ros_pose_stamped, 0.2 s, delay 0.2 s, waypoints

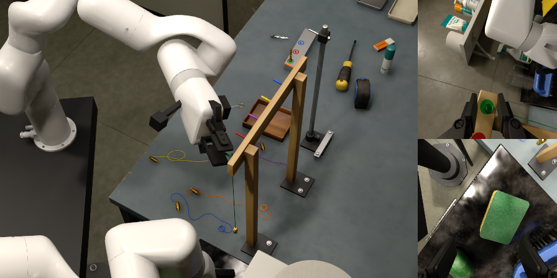R 461 -267 970, 4 5 -100, 100 9 4, 89. L 533 -85 1204, 29 -96 3, -29 -12 -95, 31. Camera 535 -699 2092, -2 58 -81, 100 -6 -6
right_pose: {position: {x: 0.4608, y: -0.2670, z: 0.9702}, orientation: {x: -0.675, y: -0.737, z: -0.031, w: 0.002}}
right_gripper: {position: 0.0890}
left_pose: {position: {x: 0.5328, y: -0.0846, z: 1.2041}, orientation: {x: 0.209, y: -0.664, z: 0.717, w: 0.006}}
left_gripper: {position: 0.0311}

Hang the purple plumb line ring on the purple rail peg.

right_pose: {position: {x: 0.4608, y: -0.2669, z: 0.9703}, orientation: {x: -0.675, y: -0.738, z: -0.031, w: 0.002}}
left_pose: {position: {x: 0.5230, y: -0.0780, z: 1.2070}, orientation: {x: 0.209, y: -0.664, z: 0.717, w: 0.006}}
